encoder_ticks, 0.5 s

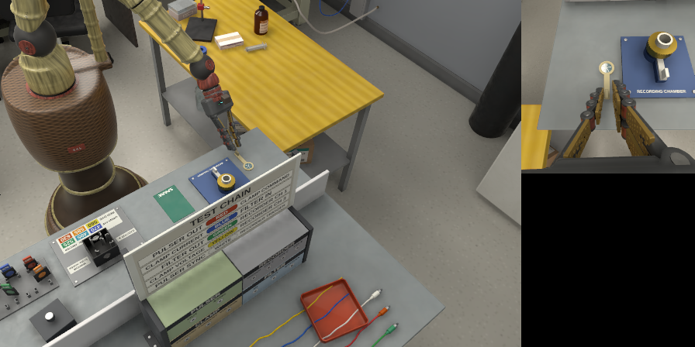R joints -55 11 57 74 -72 26 -75, 513 498 52, 59 14 -79, 24 -97 1, 16. Torso joints 227. Base. Camera 1528 52 1261, -55 30 -78, 44 90 4
1418,2170,2700,2885,1231,2339,1194,16,227,0,0,2048

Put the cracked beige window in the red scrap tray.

1413,2188,2723,2854,1206,2348,1235,0,227,0,0,2048
